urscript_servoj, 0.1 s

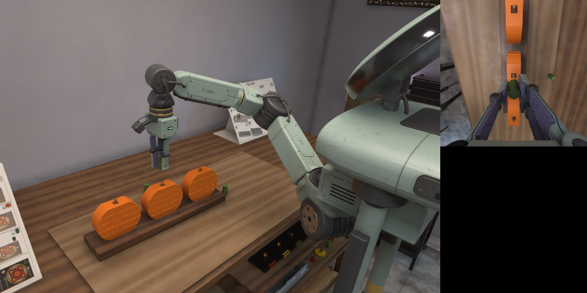R joints 28 117 -73 91 -61 105 -18, 663 194 216, 0 0 -100, 100 -3 0, 19. Torso joints 589. Base. Camera -35 686 654, 63 -66 -41, -71 -71 6
servoj([0.4924, 2.0473, -1.2664, 1.5838, -1.0727, 1.8331, -0.3058])
rq_move(214)
set_torso([0.589])
set_base([0.000, 0.000, 0.0000])

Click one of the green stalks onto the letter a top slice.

servoj([0.4996, 2.0250, -1.2836, 1.6183, -1.0901, 1.8045, -0.2952])
rq_move(231)
